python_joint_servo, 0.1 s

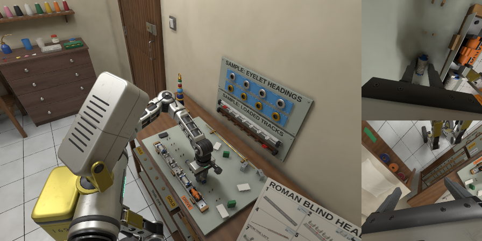R joints 145 73 -102 122 -53 115 -124, 270 -300 315, 0 0 -100, 0 100 0, 110. L joints 98 46 -111 111 -91 74 0, 408 183 39, 0 0 -100, -90 -43 0, 33. Torso joints 352. Base. Camera 259 -367 862, 8 77 -64, 99 -11 -1
right.servo_j([2.529, 1.278, -1.773, 2.130, -0.922, 2.013, -2.168])
right.gripper.move(0.110)
left.servo_j([1.706, 0.800, -1.936, 1.938, -1.580, 1.287, -0.002])
left.gripper.move(0.033)
torso.move(0.352)
base.move(0.000, 0.000, 0.000)

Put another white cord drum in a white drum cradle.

left.servo_j([1.706, 0.800, -1.935, 1.937, -1.580, 1.287, -0.003])
left.gripper.move(0.018)
